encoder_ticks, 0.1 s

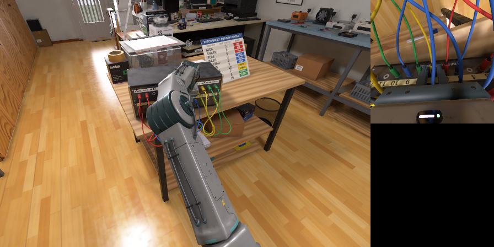R joints -24 53 -52 64 52 61 -31, 780 -6 814, 38 3 -93, -7 100 1, 22. Torso joints 293. Base. Head -11 39. Camera 8 134 1316, 76 -15 -63, -19 -98 0
1780,2652,1451,2774,2637,2738,1697,22,293,0,0,2048,1924,2491

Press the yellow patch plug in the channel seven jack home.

1768,2619,1442,2789,2618,2753,1700,22,293,0,0,2048,1924,2492
